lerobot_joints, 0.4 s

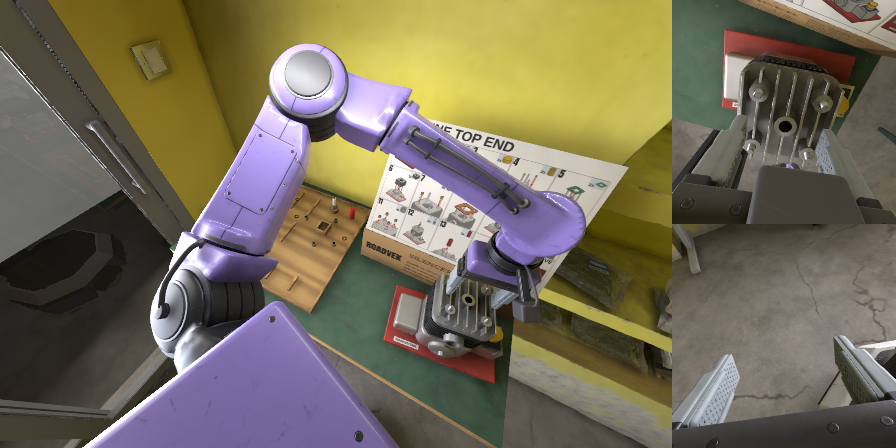R joints 16 27 53 51 -59 -52 36, -100 -287 486, -82 0 -57, 0 100 0, 94. L joints 127 21 61 106 -36 -83 121, 436 30 1040, 1 0 -100, 45 -89 1, 71. Torso joints 778. Base. Head 48 50. Camera 103 56 1489, 43 47 -77, 74 -68 0
{"right_j1.pos": 16.2, "right_j2.pos": 26.5, "right_j3.pos": 52.7, "right_j4.pos": 51.0, "right_j5.pos": -58.8, "right_j6.pos": -51.9, "right_j7.pos": 36.4, "right_grip.pos": 100, "left_j1.pos": 126.6, "left_j2.pos": 20.7, "left_j3.pos": 61.5, "left_j4.pos": 105.6, "left_j5.pos": -35.7, "left_j6.pos": -82.5, "left_j7.pos": 121.2, "left_grip.pos": 76, "t1.pos": 777.6, "forward.pos": 0.0, "left.pos": 0.0, "turn_left.pos": 0.0, "pan.pos": 47.5, "tilt.pos": 50.0}

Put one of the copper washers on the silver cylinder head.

{"right_j1.pos": 16.4, "right_j2.pos": 26.7, "right_j3.pos": 52.6, "right_j4.pos": 51.5, "right_j5.pos": -58.9, "right_j6.pos": -51.8, "right_j7.pos": 36.7, "right_grip.pos": 100, "left_j1.pos": 131.4, "left_j2.pos": 36.5, "left_j3.pos": 57.8, "left_j4.pos": 116.8, "left_j5.pos": -37.6, "left_j6.pos": -85.9, "left_j7.pos": 118.3, "left_grip.pos": 76, "t1.pos": 777.0, "forward.pos": 0.0, "left.pos": -0.1, "turn_left.pos": 0.0, "pan.pos": 47.5, "tilt.pos": 49.9}
